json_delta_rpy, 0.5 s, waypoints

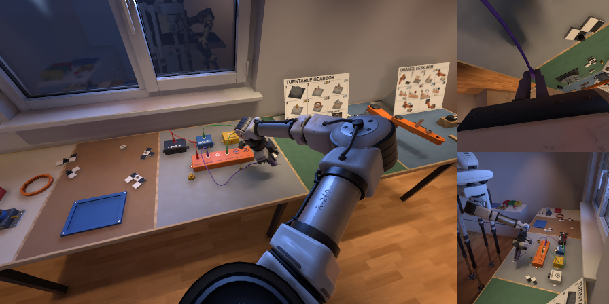R 793 -86 851, 12 -57 -81, 99 0 15, 10. Base. Head 10 44. Camera 251 14 1410, 71 12 -69, 17 -98 0

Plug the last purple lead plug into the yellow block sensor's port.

{"arm": {"position": {"x": 0.1, "y": 25.7, "z": 58.0}, "rotation": {"roll": 11.6, "pitch": -11.5, "yaw": -15.7}, "grip": 0.00}, "head": {"pan": 0.1, "tilt": 0.0}}
